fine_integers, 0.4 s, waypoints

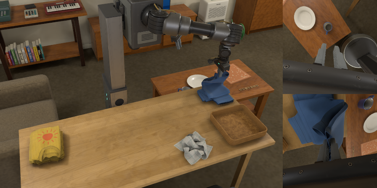R 550 -223 935, 9 10 -99, -2 99 10, 7. L 438 160 962, 24 -9 -97, -75 -64 -13, 20. Base. Camera -472 -1466 2037, 27 72 -64, 94 -35 0
55005,-22284,93527,-284,30473,1582,650,43849,15999,96171,-27992,13143,-4051,2002,0,0,0

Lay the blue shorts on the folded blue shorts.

54682,-28700,87949,-299,30296,7212,623,43843,16023,96172,-27989,13141,-4053,2002,9,0,-1
